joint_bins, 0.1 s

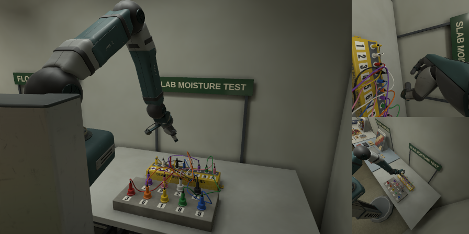R joints 21 48 112 -31 -45, 606 -225 221, 17 -52 -84, 97 24 5, 16, tips 17 25 107, 17 69 108, 6 44 74. Torso joints 888. Base. Camera -420 -315 597, 96 9 -25, 9 -100 0

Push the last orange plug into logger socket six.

121 116 137 136 135 43 128 128 128 128 128 128 128 128 128 128 128 128 128
